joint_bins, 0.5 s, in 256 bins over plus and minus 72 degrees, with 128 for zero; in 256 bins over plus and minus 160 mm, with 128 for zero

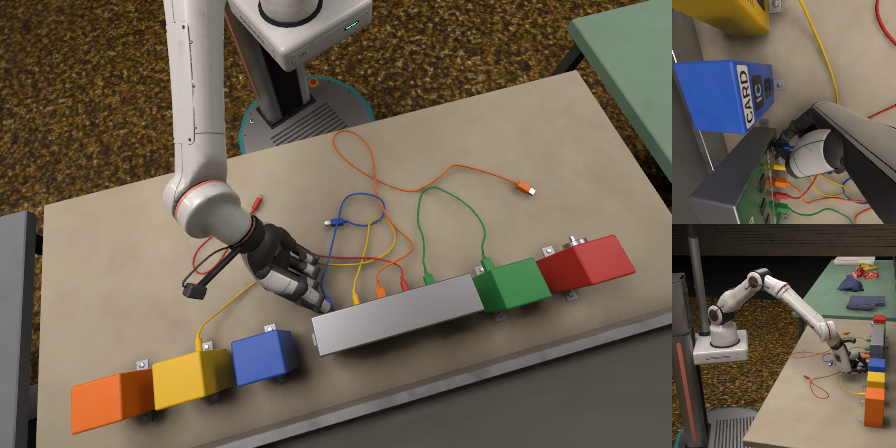R joints 42 47 76 29 57 64, 742 -375 882, 85 44 -30, -22 -23 -95, 0, tips 33 74 170, 32 103 183, 9 62 106, -14 57 94, -30 55 85. Torso joints 479. Base. Camera 815 -380 1510, -29 16 -94, 60 80 -4

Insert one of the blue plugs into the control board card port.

127 128 127 127 128 129 0 128 128 128 128 128 128 128 128 128 128 128 128 128 128 128 128 128 128 128
